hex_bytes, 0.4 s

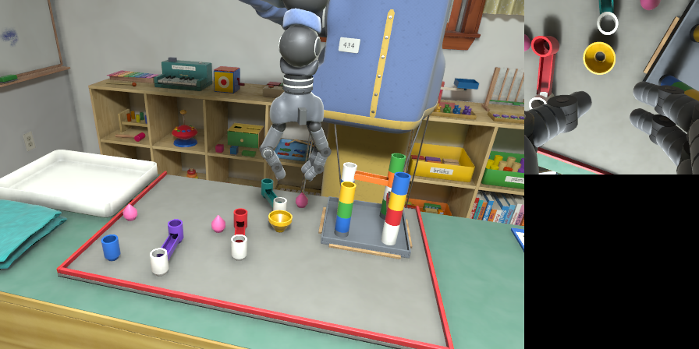R 81 361 755, 3 100 1, 99 -3 17, 40, tips 0 -32 176, 15 31 178, -15 31 178. Base. Camera 548, 1 44 90, 100 -3 0

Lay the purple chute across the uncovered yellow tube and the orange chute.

75337C8F88217EB937BC5800800800800800800800800800800800800
